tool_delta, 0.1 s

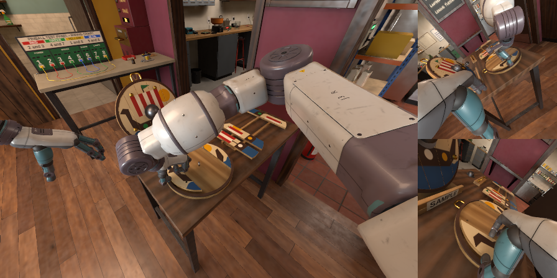R -128 529 389, -1 100 1, 73 0 69, 30, tips 24 24 135, 24 92 136, 9 56 79. L -439 414 345, 0 100 0, -77 0 -64, 119, tips 21 14 152, 30 -130 154, 6 -130 154. Base. Head -23 41. Camera 1385, 0 65 76, 100 0 0

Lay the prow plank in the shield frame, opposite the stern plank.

R498501508500502500485t500516496i502485495m500500500 L500500500t500500500i500500500m500500500 B500500500
